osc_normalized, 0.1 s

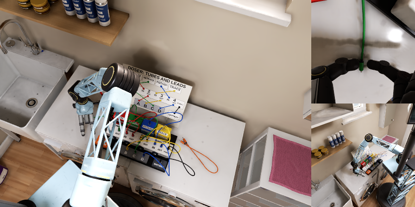R 433 522 23, -5 -9 -99, -68 -72 10, 16, tips 0 -21 157, 30 125 157, 0 18 160, -30 125 157. Base. Camera 169 -161 1401, 39 28 -88, 64 -76 5

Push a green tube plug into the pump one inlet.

[0.000, 0.000, 0.000, 0.000, 0.000, 0.000, 0.79, 0.000, 0.000, 0.000, 0.000, 0.000, 0.000, 0.000, 0.000, 0.000, 0.000, 0.000, 0.000, 0.000, 0.000, 0.000]
